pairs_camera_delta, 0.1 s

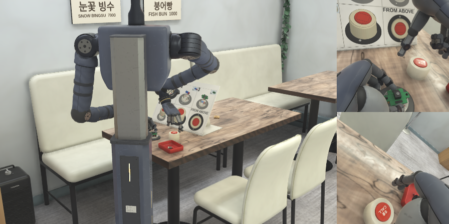R 33 81 1988, 1 96 28, 59 22 -78, 96, tips 15 -11 123, 24 104 125, 6 105 125, -9 40 66, -21 39 60. L -87 115 2019, 51 82 -27, -73 24 -64, 15, tips 15 -26 124, 15 -66 126, 6 -45 63, -10 -43 56, -22 -42 51. Base. Camera 713, -1 -96 -28

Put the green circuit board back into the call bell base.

R: grip=-8 thumb thumb_x=+0 thumb_y=+7 thumb_z=+1 index index_x=+0 index_y=-6 index_z=+1 middle middle_x=+0 middle_y=-4 middle_z=+0 ring ring_x=+0 ring_y=+0 ring_z=-1 little little_x=+0 little_y=+0 little_z=+0 | L: position x=+0 y=+0 z=+0 grip=+1 thumb thumb_x=+0 thumb_y=+2 thumb_z=+0 index index_x=+0 index_y=-2 index_z=+0 ring ring_x=+0 ring_y=+0 ring_z=+0 little little_x=+0 little_y=+0 little_z=+0 | base forward=+0 left=+0 turn_left=+0.0
